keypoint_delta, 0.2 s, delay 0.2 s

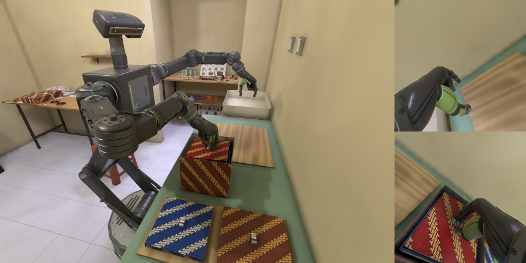R 50 401 627, 8 100 -2, 97 -8 -24, 9, tips 15 34 124, 24 58 126, 6 58 125, -9 40 59, -21 38 54. L 303 302 1037, 0 100 0, -97 1 25, 43, tips 15 -7 125, 15 -86 126, 6 -44 75, -10 -40 66, -21 -39 60. Base. Camera 581, 0 47 88, 100 0 0

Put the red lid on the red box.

R503508497506499500488501504t502516495i499493498m500494498r500500500l500500500 L500500500504500499496500501i500500500m500500500r500500500l500500500 B500500500
